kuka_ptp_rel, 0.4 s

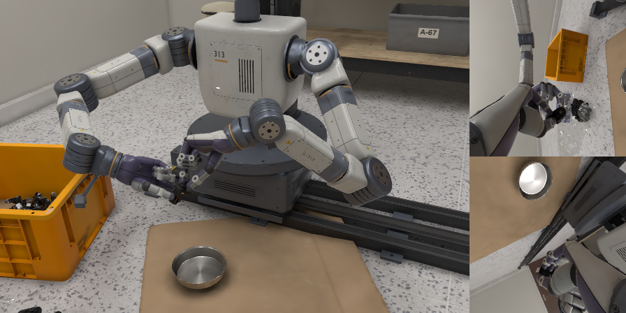R joints 76 29 -84 78 -36 67 -22, 541 55 349, 12 99 -5, -80 6 -59, 12, tips 20 31 124, 24 55 126, 6 61 124, -10 43 56, -22 42 51. L joints 37 33 -24 120 74 -71 -62, 519 74 374, 62 -27 -73, 23 96 -17, 0, tips 15 -35 124, 16 -56 125, 7 -44 65, -10 -42 59, -21 -41 53. Torso joints 29. Base. Camera 1207 564 885, -77 -42 -48, -46 89 -3

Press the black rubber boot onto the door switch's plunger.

R: GRIP(0.0)
L: PTP_REL {A1 -0.11, A2 -0.03, A3 -0.09, A4 -0.19, A5 -0.06, A6 0.17, A7 -0.24}
L: SET_thumb({thumb_x 0.0, thumb_y -2.4, thumb_z -0.8})
L: SET_index({index_x -0.7, index_y 2.0, index_z -1.4})
L: SET_middle({middle_x 0.0, middle_y 0.2, middle_z 2.1})
L: SET_ring({ring_x 0.1, ring_y 0.1, ring_z 1.0})
